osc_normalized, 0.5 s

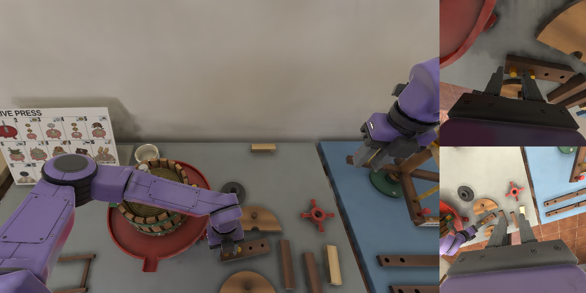R 390 -330 362, 0 0 -100, -17 -98 0, 28. L 271 -18 55, -24 -4 -97, 19 -98 0, 40. Base. Head 0 52. Camera 126 0 754, 62 0 -79, 0 -100 0

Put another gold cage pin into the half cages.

[0.000, 0.000, 0.000, 0.000, 0.000, 0.000, 0.41, -0.004, -0.003, -0.038, 0.000, 0.000, 0.000, 0.99, 0.000, 0.000, 0.000, 0.000, 0.000]
